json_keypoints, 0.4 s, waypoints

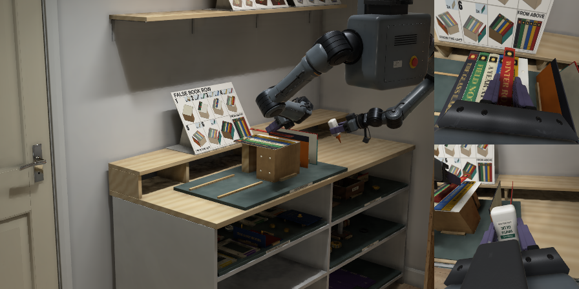R 422 -210 208, 89 26 -37, 33 -93 16, 43. L 573 51 217, 78 17 -61, 17 -98 -6, 30. Base. Camera -1673 2153 911, 76 -60 -24, -62 -78 0
{"right": {"points": [314.7, -240.6, 252.5, 411.1, -180.4, 202.6, 432.3, -239.3, 213.0]}, "left": {"points": [479.5, 29.8, 290.1, 576.8, 26.1, 215.6, 568.4, 75.0, 218.8]}, "base": [0.0, 0.0, 0.000]}

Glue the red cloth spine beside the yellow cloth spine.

{"right": {"points": [314.6, -240.4, 252.8, 411.6, -181.8, 203.3, 431.6, -237.2, 213.0]}, "left": {"points": [487.3, -16.6, 271.4, 583.8, -18.6, 196.5, 576.0, 27.3, 199.7]}}
